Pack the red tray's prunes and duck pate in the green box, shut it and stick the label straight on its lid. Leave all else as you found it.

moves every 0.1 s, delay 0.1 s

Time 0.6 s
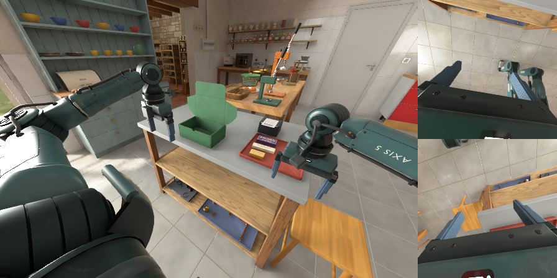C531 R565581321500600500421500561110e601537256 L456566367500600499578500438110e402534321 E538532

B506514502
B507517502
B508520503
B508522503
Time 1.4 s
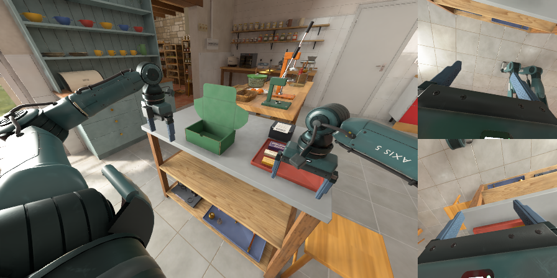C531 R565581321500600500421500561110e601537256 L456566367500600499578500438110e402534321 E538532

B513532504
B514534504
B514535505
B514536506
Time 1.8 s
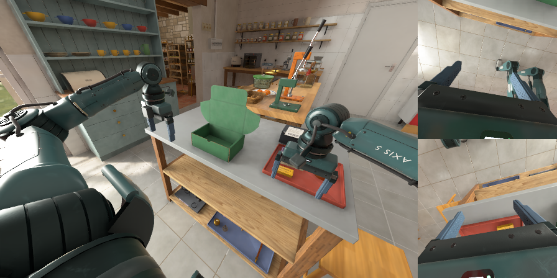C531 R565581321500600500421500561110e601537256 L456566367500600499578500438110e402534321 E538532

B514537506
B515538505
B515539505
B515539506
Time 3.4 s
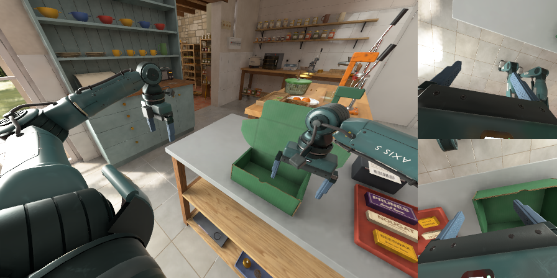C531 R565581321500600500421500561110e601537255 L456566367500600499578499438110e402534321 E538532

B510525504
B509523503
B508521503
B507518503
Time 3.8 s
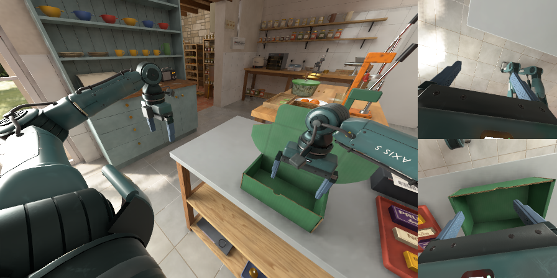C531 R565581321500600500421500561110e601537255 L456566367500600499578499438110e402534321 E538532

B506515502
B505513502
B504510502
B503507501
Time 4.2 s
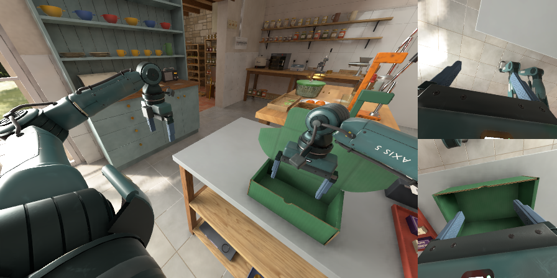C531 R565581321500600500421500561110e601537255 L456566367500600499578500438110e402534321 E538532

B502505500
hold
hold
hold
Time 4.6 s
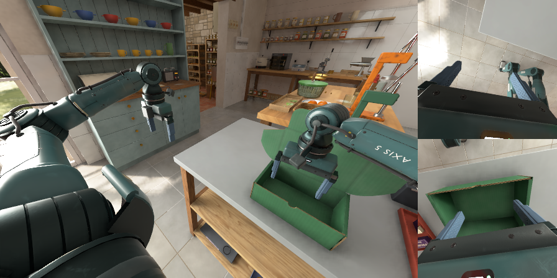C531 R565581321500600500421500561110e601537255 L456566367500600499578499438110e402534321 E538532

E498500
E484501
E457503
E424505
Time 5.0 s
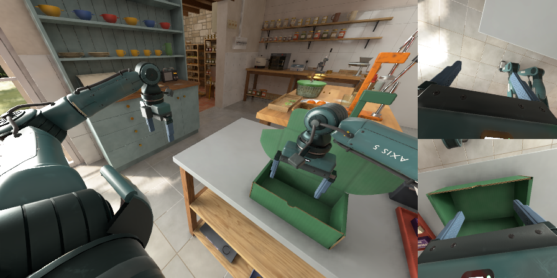C532 R563581322500600500420500560110e600537257 L454566366500600499579500439110e401534319 E537532

E392506
E369508
E358508
E360508
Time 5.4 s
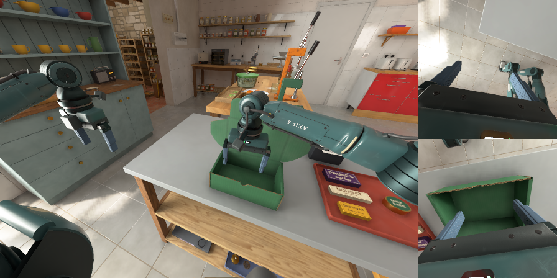C533 R521580339500600500403500523110e581536294 L403565336500600499597500476110e373534272 E514534

E373508
E399506
E433504
hold
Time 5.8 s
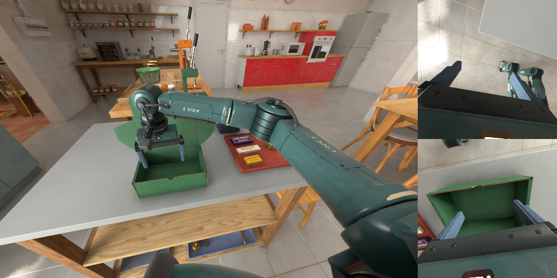C535 R458580333500600500405500467110e533535327 L361564267501600499595500532110e370533197 E481536

hold
hold
hold
hold
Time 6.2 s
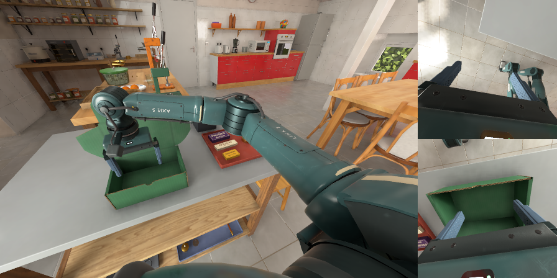C535 R446580327500600500410500456110e521535331 L357564250501600500590500543110e375533181 E474536

hold
R501500500500500500464
R506500503500503500500
R513500506500506500500
R523501510500510500500
R533501514500515500500
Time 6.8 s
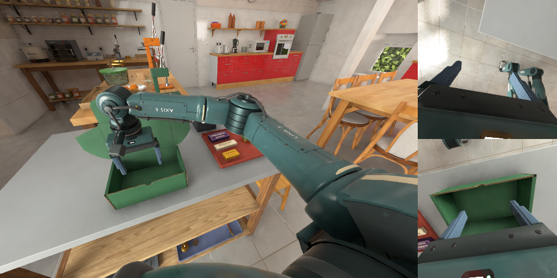C535 R449580329500600500408500460092e524535332 L357564250501600500590499543110e375533181 E474536

R538501517500517500500
R540501518500518500500
R540501517499518500500
R540501517499518499500
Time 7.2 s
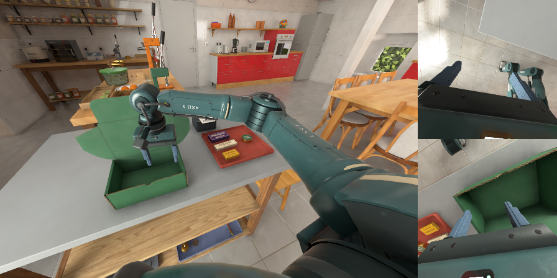C535 R464580336499600500401499484074e540536336 L357564250501600500590499543110e375533181 E474536

R540501518500518499500
R540501518500518499500
R540501518500518500500
R540501518500518500500
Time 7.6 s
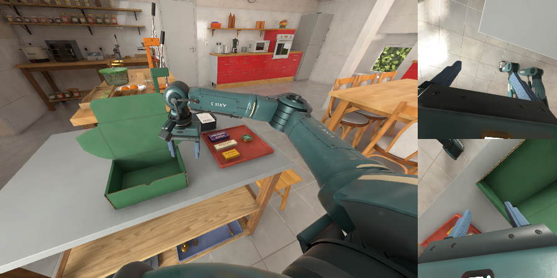C535 R482581344500600500401500512074e557537336 L357564250501600500590499543110e375533181 E474536

R539501520500518499500
R537501522500518499500
R533502527500518500500
R528502532500518500500
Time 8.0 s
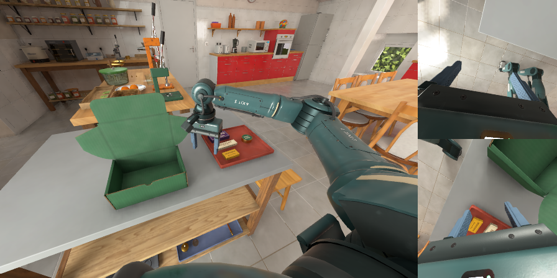C535 R499581352500600500408500539074e572538334 L357564250501600500590499543110e375533181 E474536

R521501536500518499500
R515501540500518499500
R511502542501518500500
R509502543501518500500
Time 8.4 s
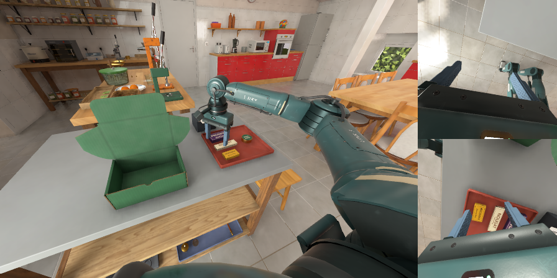C535 R509582368500600499422500563074e574538333 L357564250501600500590500543110e375533181 E474536

R507501543501518500500
R506501543501518499500
R506501542501517499500
R505501539501516500500
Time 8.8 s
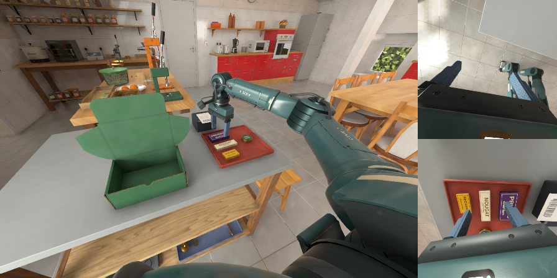C535 R513582387500600499443501582074e566538335 L357564250501600500590500543110e375533181 E474536

R504501529501512500500
R502501518501507500500
R501500509501503500500
hold
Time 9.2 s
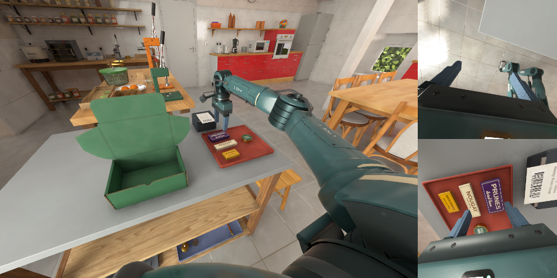C535 R515583400500600499459501591074e554536336 L357564250501600500590500543110e375533181 E474536

hold
hold
R499506502
R498514504500499500500
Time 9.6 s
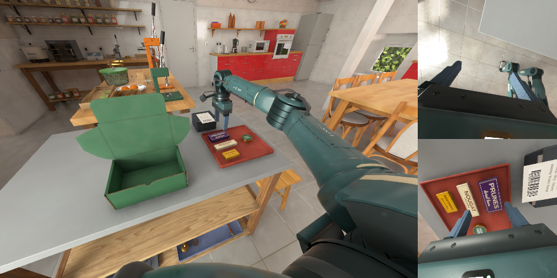C535 R515583401500600500460500591074e553536337 L357564250501600500590500543110e375533181 E474536

R497526505500498500500
R497534505500497500500
R498535505
R498530503500499500497
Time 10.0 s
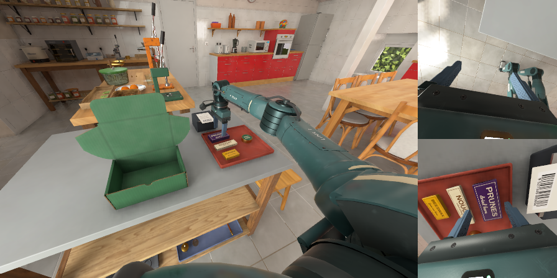C535 R514595403500600500457500590074e549540336 L357564250501600500590500543110e375533181 E474536

R499522501
R500514500
R500507501501500500497
hold
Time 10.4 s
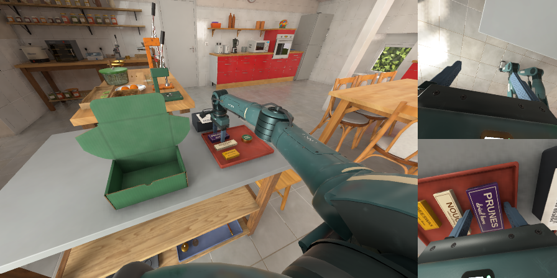C535 R513604404500600500456500590068e546545336 L357564250501600500590500543110e375533181 E474536

R500500500500500500497
hold
R500500500500500500497
hold
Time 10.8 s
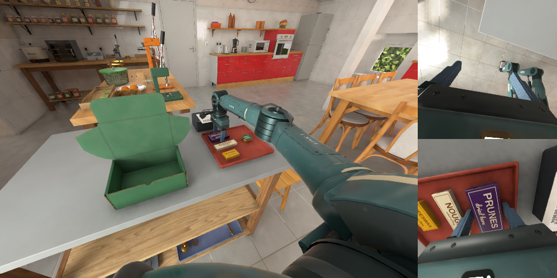C535 R513604404500600500456500590062e546545336 L357564250501600500590500543110e375533181 E474536

R500500500500500500497
hold
R500500500500500500497
hold
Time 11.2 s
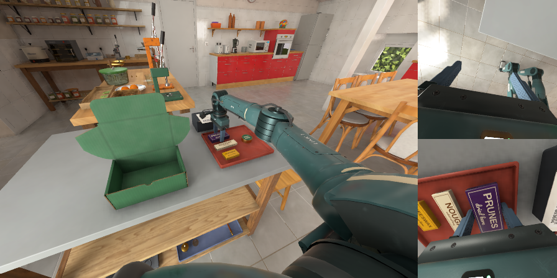C535 R513604404500600500456500590056e546545336 L357564250501600500590500543110e375533181 E474536

R500500500500500500497
R500499500
R500495500
R500489500
R500478498
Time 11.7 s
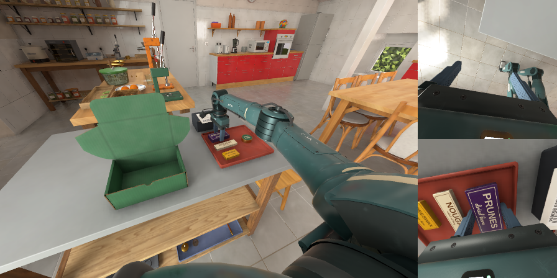C535 R513603404500600500456500590055e546545336 L357564250501600499590500543110e375533181 E474536

R499469496
R497465489
R496467482
R494473474499501500500
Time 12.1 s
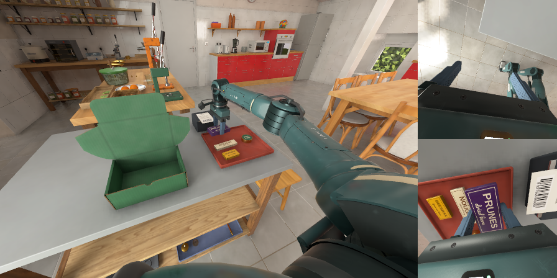C535 R513590400500600500456500590055e551540337 L357564250501600500590500543110e375533181 E474536

R493480467
R492488462500501500500
R492493460
R491496459
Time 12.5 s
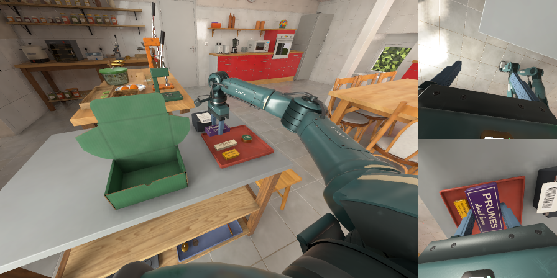C535 R510582385500600501457500591055e564537335 L357564250501600500590499543110e375533181 E474536

R491498458499501500500
R489499458e513499497
R487499460499501501500
R483499462
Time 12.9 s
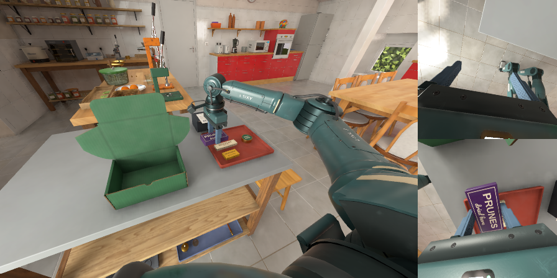C535 R505581367500600501458500591055e572538334 L357564250501600499590500543110e375533181 E474536

R479499464499501500500
R473499468
R469499472500501500500
R465500477
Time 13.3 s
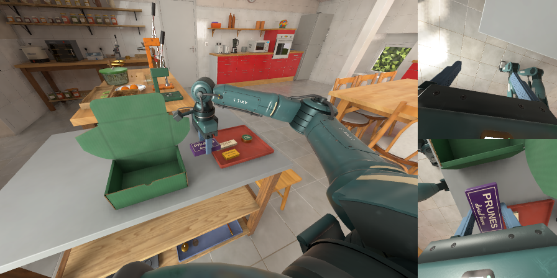C535 R495580352500600500460500592055e569538334 L357564250501600499590500543110e375533181 E474536

R462500481
R461499485
R460499487500501500500
R460500488
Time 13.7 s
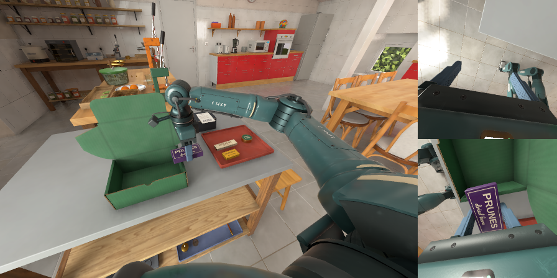C535 R479580344500600500460500592055e555538336 L357564250501600499590500543110e375533181 E474536

R459500488500501501500
R459499488
R460499488
R460500488500501500500
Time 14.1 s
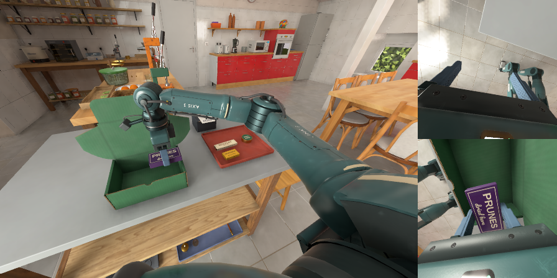C535 R461580338500600500462500592055e537537335 L357564250501600499590500543110e375533181 E474536

R460500488
R461500488
R465500489
R474499492
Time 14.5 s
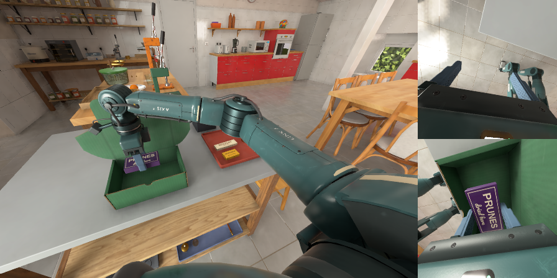C535 R443580333501600499463501593055e520536330 L357564250501600499590500543110e375533181 E474536

R483499495501501501500
R492500498
hold
hold
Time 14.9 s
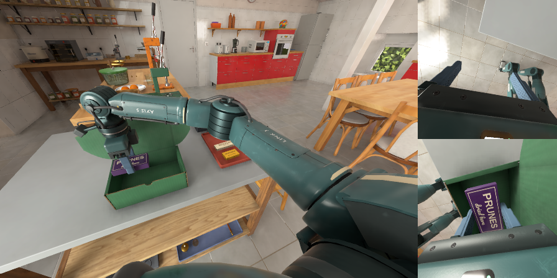C535 R437580331500600500464500593055e512535326 L357564250501600499590500543110e375533181 E474536

R500499500
R500500500
R500505500
R500512500
R500522501
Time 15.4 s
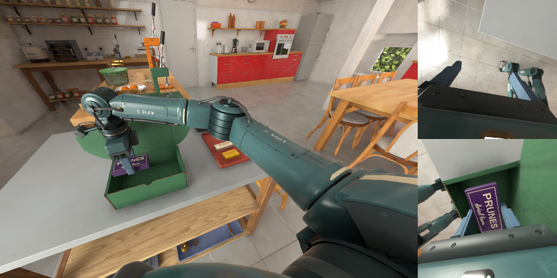C535 R437582331500600500463500593055e512536326 L357564250501600500590500543110e375533181 E474536

R501531501
R501534501500499500500
R500532500
R500527500
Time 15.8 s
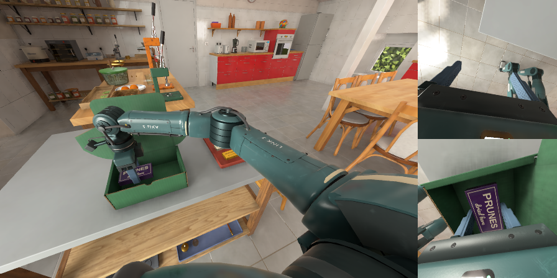C535 R437595332500600500463500593055e513542327 L357564250501600500590500543110e375533181 E474536

R500521500
R500515500
R500510499
R500505499
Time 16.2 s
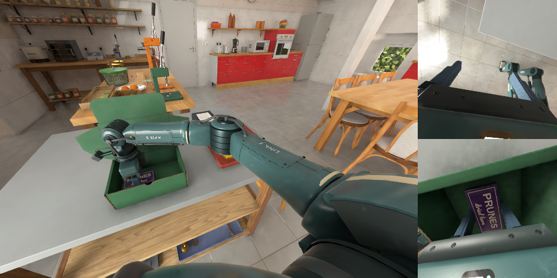C535 R437604332500600500463500593055e512547326 L357564250501600500590500543110e375533181 E474536

R500501500500500500515
hold
hold
R500500500
